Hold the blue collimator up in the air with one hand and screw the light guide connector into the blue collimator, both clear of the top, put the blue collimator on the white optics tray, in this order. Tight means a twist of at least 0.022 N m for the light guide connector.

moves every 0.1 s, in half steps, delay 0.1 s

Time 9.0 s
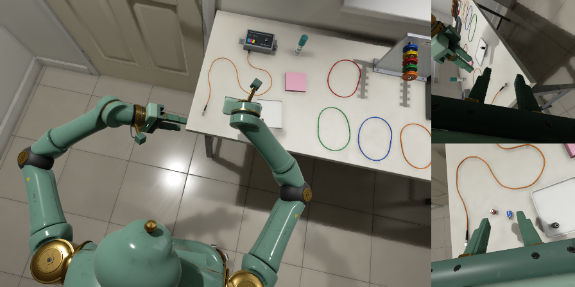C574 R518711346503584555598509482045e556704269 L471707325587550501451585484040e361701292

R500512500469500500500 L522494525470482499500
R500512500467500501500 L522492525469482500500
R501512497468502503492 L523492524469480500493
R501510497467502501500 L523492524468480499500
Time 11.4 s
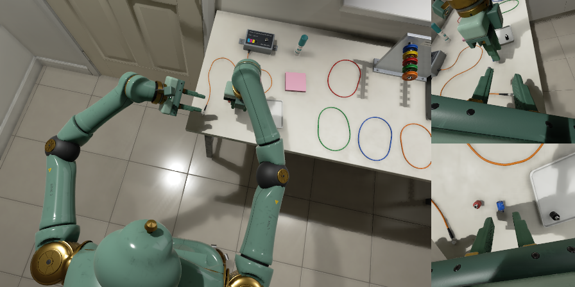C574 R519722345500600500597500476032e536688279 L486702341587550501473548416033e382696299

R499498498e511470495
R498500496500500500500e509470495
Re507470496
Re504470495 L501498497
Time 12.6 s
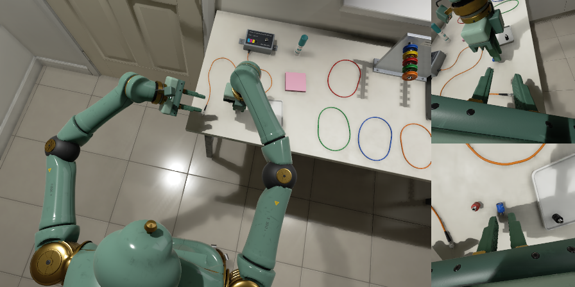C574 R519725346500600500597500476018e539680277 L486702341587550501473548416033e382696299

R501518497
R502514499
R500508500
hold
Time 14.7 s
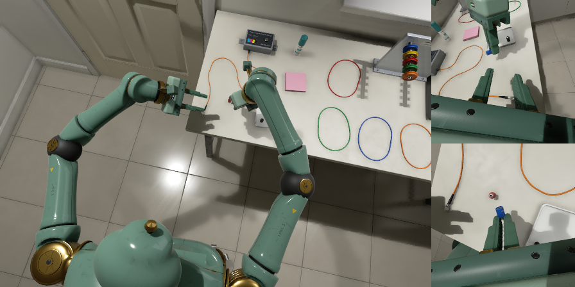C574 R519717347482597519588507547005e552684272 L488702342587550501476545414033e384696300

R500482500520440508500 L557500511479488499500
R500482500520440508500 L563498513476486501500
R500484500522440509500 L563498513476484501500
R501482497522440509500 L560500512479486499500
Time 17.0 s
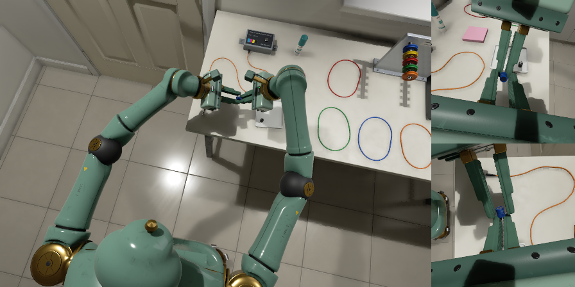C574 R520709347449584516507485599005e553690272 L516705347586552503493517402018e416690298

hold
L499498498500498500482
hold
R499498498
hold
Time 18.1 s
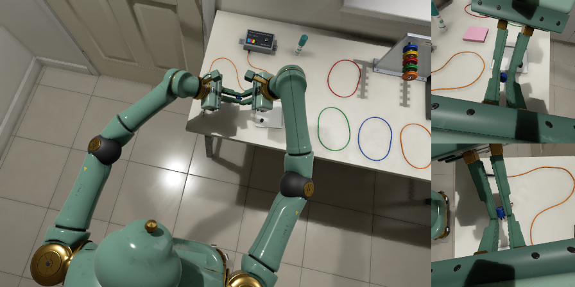C574 R519709347449584516507485599016e553690272 L516705347586552504494517402011e416691298

R504502498503492496500 L462478492500498500500
R498506496501486493500 L444472488500496500500
R486506494503478489500 L429468485499494498500
R474508493506470486500 L418466479497490499500
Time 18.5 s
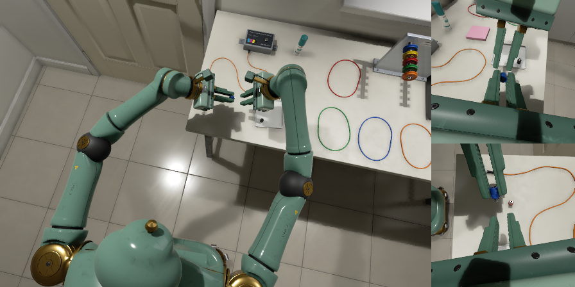C574 R520710347450585514501484599016e552690272 L509701345585552506496517402011e405690300

R465510493506464481505 L411464476496488497500
R461508493506462481500 L408464473496488497500
R457508495506460481500 L408464473495488498500
R459508494508458480500 L409466472496486500500
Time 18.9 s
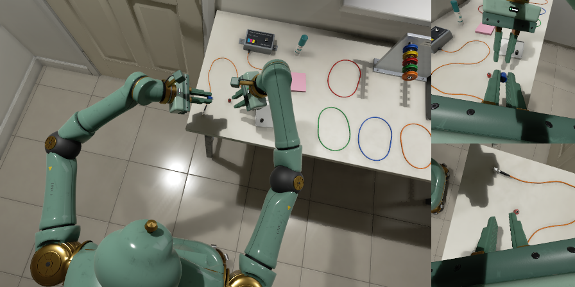C574 R513712346458591506474482595021e545688276 L490693341586550513506516401011e383689300

R459508494507458478504 L412468473497486499500
R457508495505460479500 L418468477497488499500
R457508495506460481500 L429472480497490499500
R460508496508460480500 L447480484497492499500
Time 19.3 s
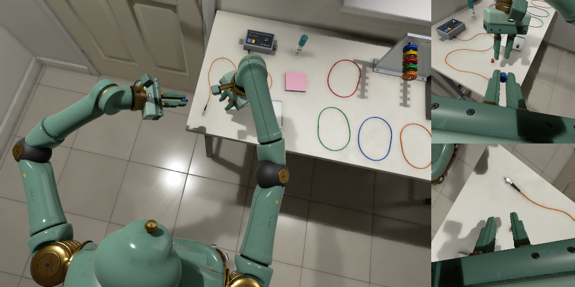C574 R503714345473596498440485578025e532685280 L469686335584550522517513402011e361686293

R460508496508460480507 L468486490
R458508497508458480500 L487492496
R461510498506460481500
R462512497507464483500
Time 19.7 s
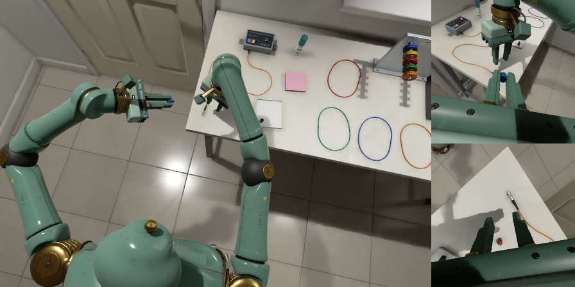C574 R495716344486599497419490558032e524685281 L463684334584550524520512403011e358686291

R467514497506468486500
R477518498503476489500
R484520499503484492500
R493520499503492496500
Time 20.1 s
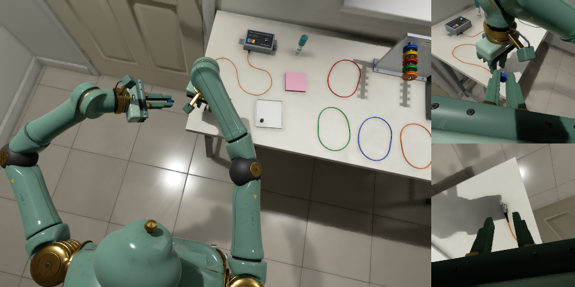C574 R488720344498600499407499536032e517686282 L463684334584550523520512403011e358686291

R496514497
R499506498500500500500
hold
hold
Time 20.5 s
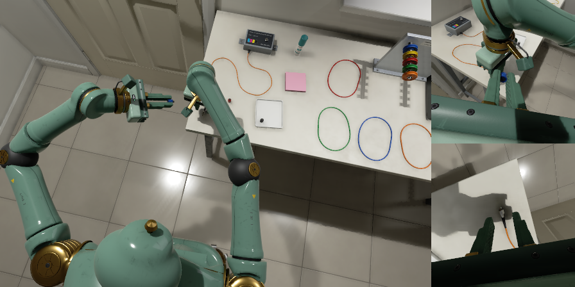C574 R487723344500600500406500533032e516689282 L463684334584550523520512403011e358686291

hold
R502502499500500500490
R502508499500500500484
R501512497
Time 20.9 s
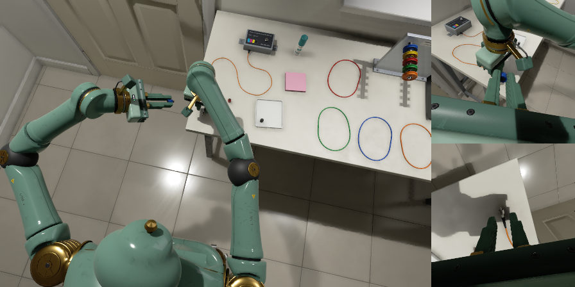C574 R487724344500600499406500533016e516689282 L463684334584550523520512403011e358686291

R501514497
R501516497500502500500
R502514499
R502510499
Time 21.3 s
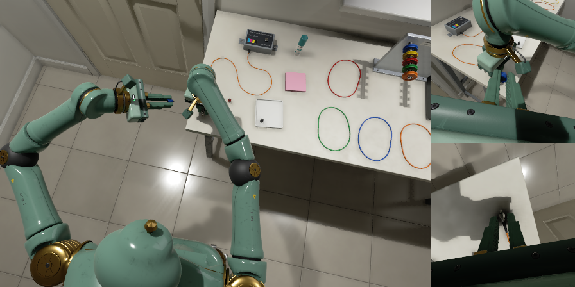C574 R487727344500600499406500534016e517691282 L463684334584550523520512403011e358686291

R501506497
R499504498
hold
R499498498
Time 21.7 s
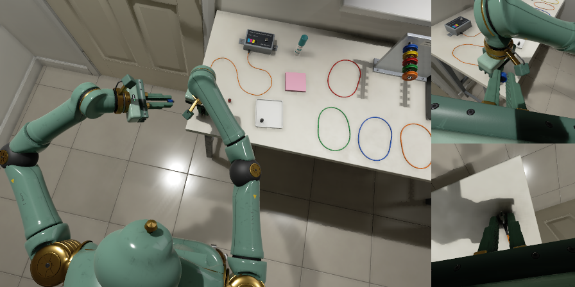C574 R487729344500600499406500534016e518693282 L463684334584550523520512403011e358686291

hold
R500498500502500499484
hold
R499498498500500500500
hold
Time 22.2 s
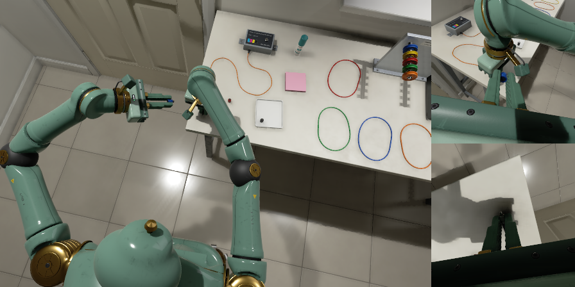C574 R487729344500600500406500534008e518693282 L463684334584550523520512403011e358686291

hold
R501490497
R501480497501502502500
R499472498504506507500
R499470498505510511500
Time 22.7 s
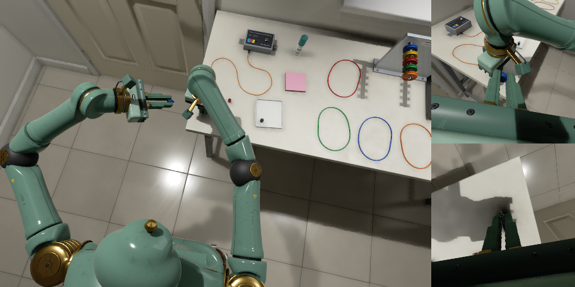C574 R487727344500600500406500534008e518692282 L463684334584550523520512403011e358686291

R500472496509516518500
R497474495514522527500
R500476496516528532500e571526486
R498480496517532534500
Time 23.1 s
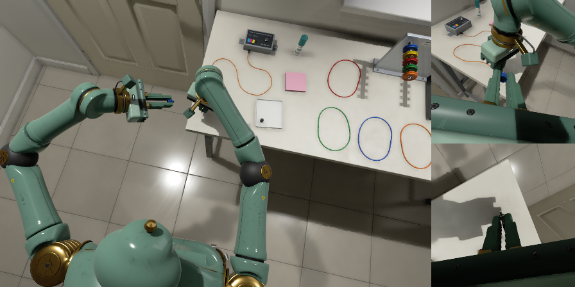C574 R487721344487599509412485545008e527693281 L463684334584550523520512403011e358686291

R498480496518532536500
R499480498519532537500
R501480497518532536500
R501480497518532536500
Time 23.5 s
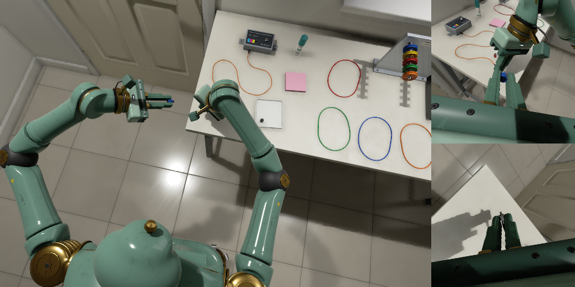C574 R487717344467590528433457560008e541702276 L463684334584550523520512403011e358686291

R501478497518532536500
R503478496518530536500 L502500499
R503478496518530536500 L512506501
R504478498518532536500 L525514505
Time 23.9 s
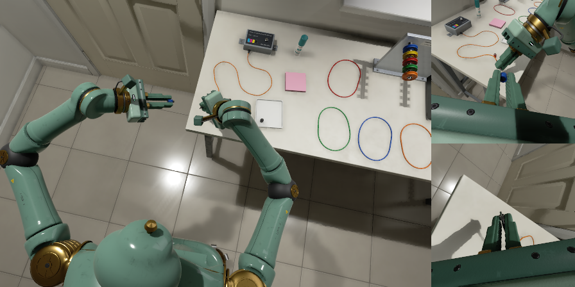C574 R487712343454574549463434565008e549712270 L463684334584550523520512403011e358686291

R505476497520532535500 L541524510
R505476497520532535500 L552530514
R507476496520532535500e494558471 L557534516503500501500
R507476496520532535500 L555532515
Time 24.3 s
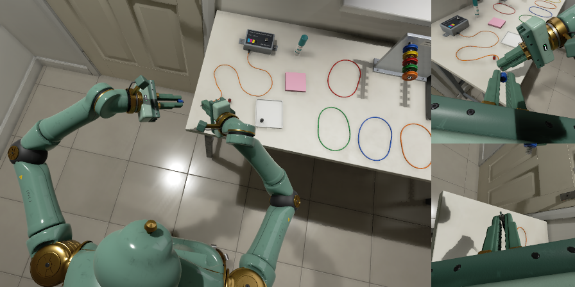C574 R488708343453553570498419559008e553723263 L472689336584550523520512403011e365687294

R507478496517530534500 L547526512
R507480496516526530500 L536520509
R505486497514522522500 L523512506
R505488497510516515500 L513506503
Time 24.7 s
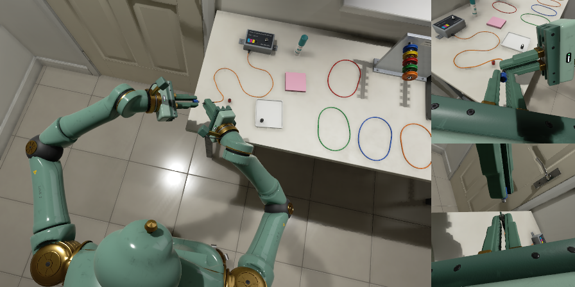C574 R490703342460531586530416545008e549735258 L482695339583550523519513403011e373690297

R503492496505508509500 L504502500
hold
hold
hold
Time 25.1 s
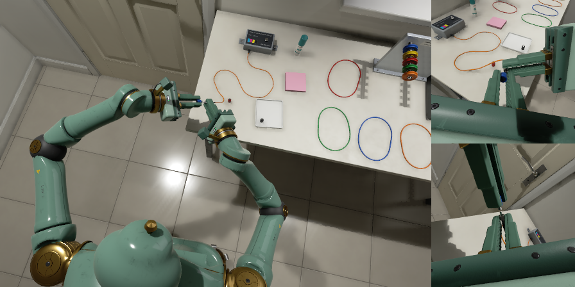C574 R490702342464525590540417539008e547739256 L484696340583550524520513403011e375690298

hold
R497500504
R496502506
R497502504
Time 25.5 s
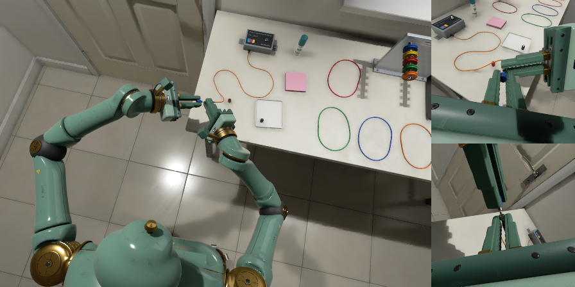C574 R490702343464525590539417539008e546738257 L484696340583550524520513403011e375690298

R498500501
hold
hold
hold
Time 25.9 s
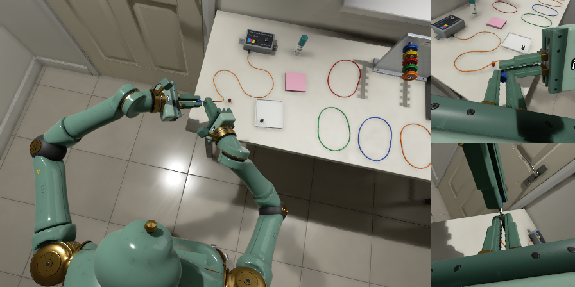C574 R490702343464525590539417539008e546739257 L484696340583550524520513403011e375690298

R499496498
R498496496499502503500
R495496496
R495496496
R495494496
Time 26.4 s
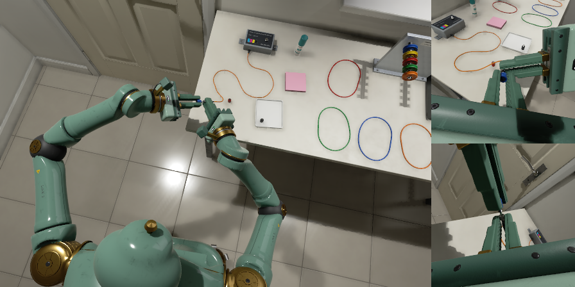C574 R489702343465525590541417539008e545739257 L484696340583550524520513403011e375690298

R494494496
R494494496
R496496497
hold
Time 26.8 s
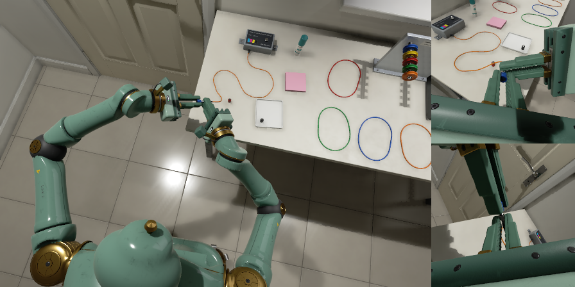C574 R488701342465525590541417539008e544738258 L484696340583550524520513403011e375690298

R499498498
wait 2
R499498498492494497500 L499498498541526510500
R499498498484490495500 L499498498582550523500
R499498498482488496500 L501498497598558529500
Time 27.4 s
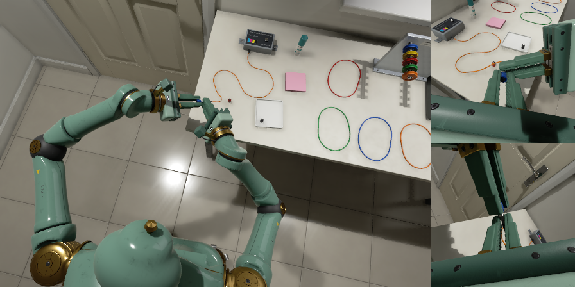C574 R488701342463527589539418541008e545737259 L484696340584549523512526404011e375690298

R499498498482488496500 L501500497596558529500
R499498498481488494500 L501500497596558529500
R497498499481490494500 L499500498598560529500
R499498498481490494500 L499500498598560529500
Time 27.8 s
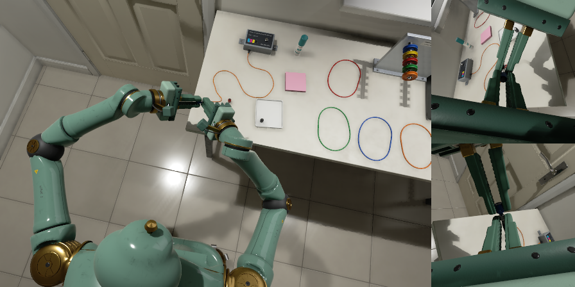C574 R488701342457541580531423556008e548729263 L484696340583550524466580451011e374688298

R499498498481490494500 L501500497598560529500
R499498498482490496500 L502500499596560529500e499482498
R499498498482490496500 L499500498596558529500
R499498498481488494500 L499500498598558529500
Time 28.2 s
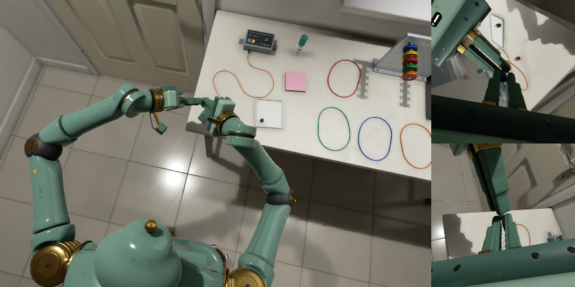C574 R488701342453554570523431569008e549722266 L484696340583550523445576534011e374686297

R499498498481488494500e493468517 L499500498598560529500
R500498500482490496500 L500498500598560529500
R500496500482490496500 L500498500598560529500
R499498498481490494500 L501498497598558529500
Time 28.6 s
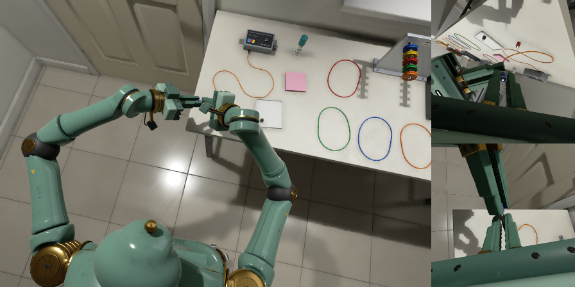C574 R488701342449565557514441580008e548714270 L484696340583550524464515592011e373684297

R499498498481490494500 L499500498598560529500
R499498498481490494500 L499500498596560529500
R499498498481490494500 L501500497596558529500
R501498497482488496500 L501498497598560529500
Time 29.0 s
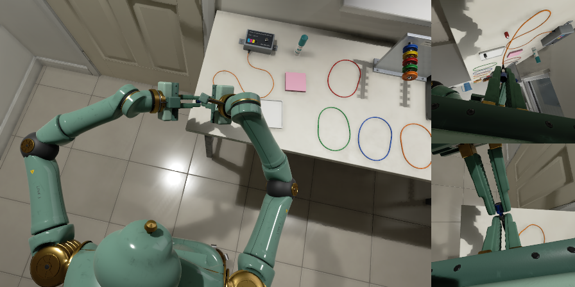C574 R488701342448575542504453588008e547706273 L484696340583550524510443582011e373683297

R499498498482488496500 L501498497598562529500
R499498498481490494500 L499498498596560529500
R499498498481490494500 L499498498598560529500
R499498498483490493500 L501498497597560527500
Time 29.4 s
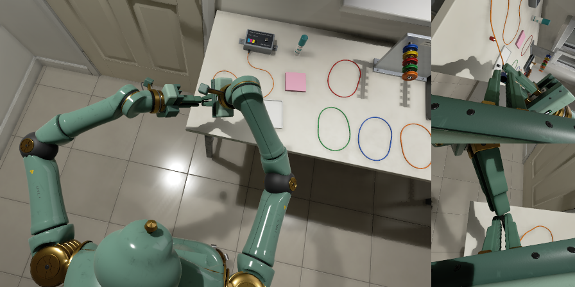C574 R488701342448582524493469595008e542696277 L484696340583550525552414500011e373682297

R500500500484490495513 L501498497590556526500
R499498498489494497500 L501498497556536516500
hold
L499498498503502501500
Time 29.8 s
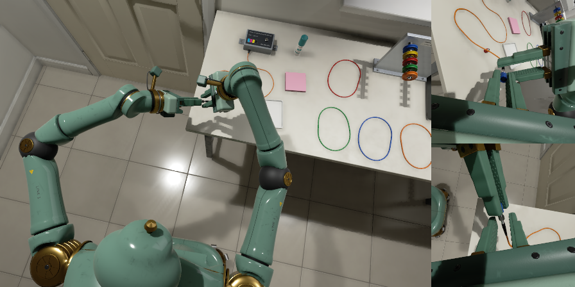C574 R488701342450586512487479597021e539691278 L484696340583550524553438443011e373682297

hold
hold
hold
R499500498508504503500 L501498497461474489500e499492498
R499498498516510505500 L501498497418450477500
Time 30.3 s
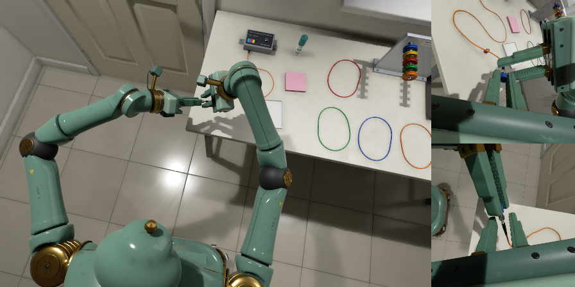C574 R488701342450586513487478597021e540693278 L484696340583550524554436445011e373682297

R501496497521512505500 L501498497405442472500
R502498499521510505500 L500500500405442472500
R500498500519510506500 L500500500402440471500
R499498498519512506500 L499498498402440471500
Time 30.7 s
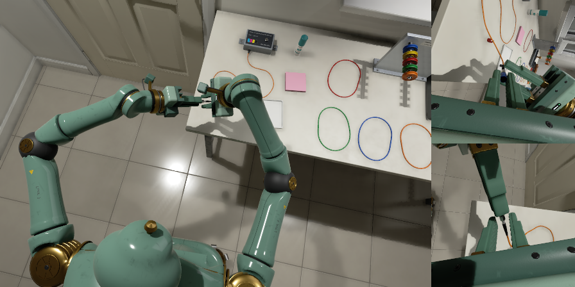C574 R488701342449581528495465594021e544699275 L484696340583550524548413515011e373682297

R499498498519512506500 L499498498405442472500
R499498498519510506500 L499498498402440471500
R500498500519510506500 L501500497402440471500e500498500
R500498500519512506500 L501498497402440471500
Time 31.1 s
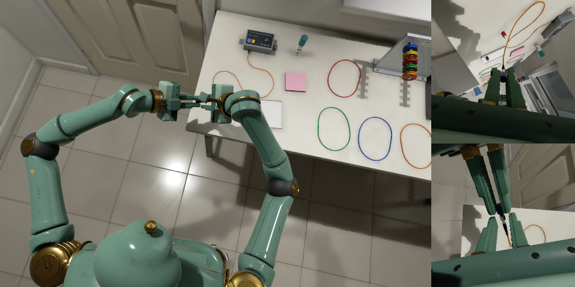C574 R488701342449574543505452588021e548706273 L484696340583550524508447584011e373683297

R500498500519512506500e503542487 L499498498402440471500
R500498500519510506500 L499500498402440471500
R500500500519510506500 L499500498405442472500
R501498497521512505500 L499496498403440473500
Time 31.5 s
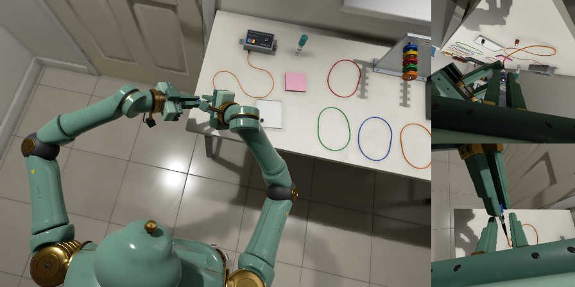C574 R488701342450565557514441579021e549714270 L484696340583550524462520590011e373684297

R501498497521512505500 L499496498402440471500
R500498500519512506500 L502500499402440471500
R500498500519510506500 L500500500402442471500
R499498498519510506500 L499498498405442472500
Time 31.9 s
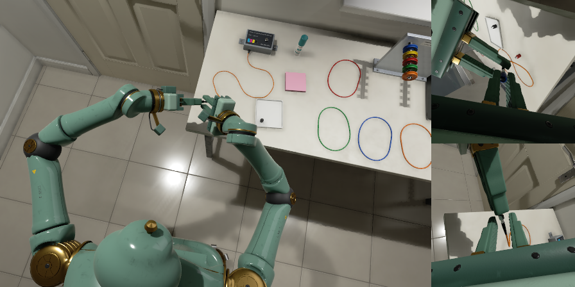C574 R488701342453553571523430568021e549722266 L484696340583550524445578529011e374686297

R499498498519512506500 L499498498403440473500e500502500
R499498498521512505500 L501498497402440471500
R500498500521512505500 L501498497402440471500
R500498500519512506500 L499500498402442471500
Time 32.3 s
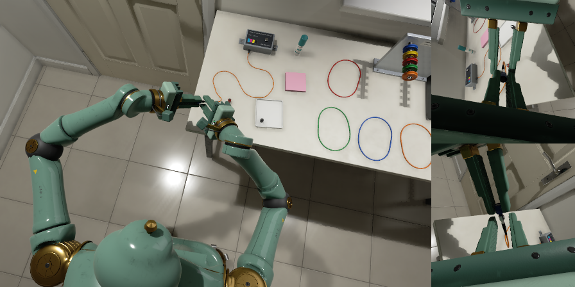C574 R488701342458540581531422555021e548730263 L484696340583550524468579447011e374687298

R499498498519512506500 L499498498402442471500
R499498498519510506479 L501498497410446474500
R501498497513506503500 L502498499444466484500
R502498499 L501498497479488495500
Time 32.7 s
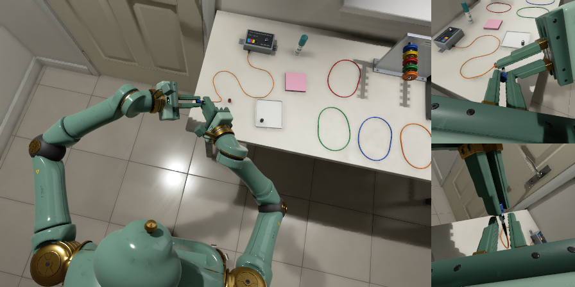C574 R488701342464526589539417540008e545737259 L484696340584550524514523404011e375690298

hold
L499500498508504503500
R499500498492496497500 L499500498542526512500
R499500498484490495500 L499498498577548523500e497484499
